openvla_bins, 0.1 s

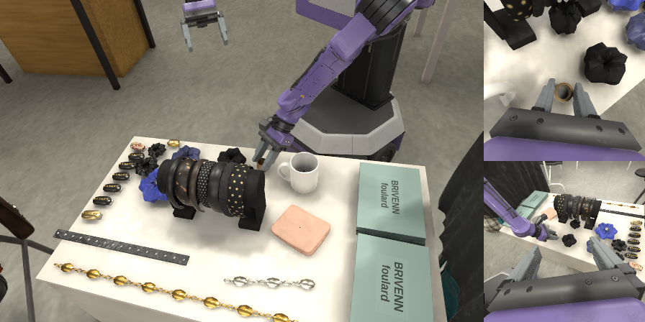R -100 -345 935, 24 96 -15, -97 23 -10, 94. L 60 5 990, -42 82 39, -54 -57 62, 37. Camera 759, -12 -68 -73

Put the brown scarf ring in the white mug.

128 128 128 128 128 128 255 129 124 125 128 128 128 84
